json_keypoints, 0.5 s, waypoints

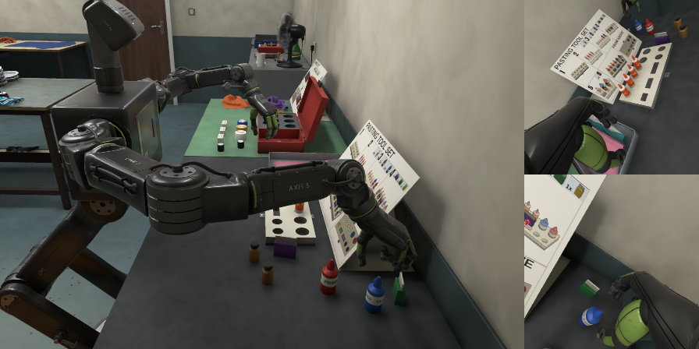R 643 -330 128, -1 1 -100, 99 -14 -2, 54, tips 15 12 124, 24 81 125, 7 81 125, -10 40 66, -21 39 60. L 412 309 174, 1 0 -100, -78 63 -1, 43, tips 15 -17 124, 23 -76 126, 7 -76 126, -10 -40 66, -21 -39 60. Base. Camera 377 -928 620, 3 90 -44, 100 -2 2
{"right": {"points": [644.4, -332.0, 248.0, 606.0, -325.3, 128.6, 679.3, -335.7, 127.4], "thumb": [14.6, 12.1, 124.3], "index": [24.0, 80.8, 125.4], "middle": [6.5, 81.4, 125.2], "ring": [-9.7, 40.4, 66.1], "little": [-21.0, 38.9, 59.6]}, "left": {"points": [410.1, 309.3, 294.4, 386.9, 329.4, 174.1, 436.2, 289.5, 174.7], "thumb": [14.8, -17.3, 124.3], "index": [23.3, -75.7, 125.9], "middle": [6.6, -75.8, 125.7], "ring": [-9.9, -40.4, 65.5], "little": [-21.2, -39.3, 59.7]}, "base": [0.0, 0.0, 0.000]}

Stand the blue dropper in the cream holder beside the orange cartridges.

{"right": {"points": [644.6, -335.0, 170.5, 608.5, -327.1, 50.8, 679.1, -337.7, 50.2], "thumb": [14.6, 14.7, 124.3], "index": [24.0, 80.2, 125.4], "middle": [6.5, 80.0, 125.2], "ring": [-9.8, 40.4, 65.4], "little": [-21.6, 38.8, 59.6]}, "left": {"points": [410.0, 309.3, 294.4, 386.7, 329.4, 174.1, 436.3, 289.2, 174.7], "thumb": [14.9, -16.9, 124.3], "middle": [6.6, -75.9, 125.7], "ring": [-9.9, -40.3, 65.6], "little": [-20.9, -39.4, 59.7]}, "base": [0.1, 0.2, 0.000]}
